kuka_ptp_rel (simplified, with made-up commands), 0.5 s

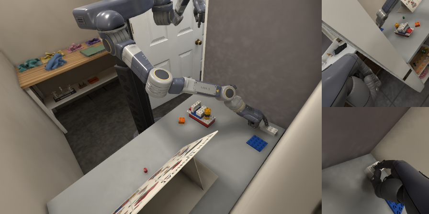R joints 15 69 -102 45 41 -29 56, 713 -91 23, 18 3 -98, 97 14 18, 0, tips 33 78 95, 29 110 121, 5 41 64, -10 38 58, -22 38 55. L joints 100 77 -42 123 116 -100 -10, 282 301 349, 1 0 -100, -77 64 0, 0, tips 21 -44 80, 17 -48 125, 6 -43 75, -10 -41 66, -23 -38 59. Torso joints 655. Base. Camera 649 -700 651, -45 58 -67, 85 51 -13

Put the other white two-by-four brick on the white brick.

R: PTP_REL {A1 -0.03, A2 -0.80, A3 0.09, A4 -0.40, A5 -1.04, A6 0.48, A7 0.50}
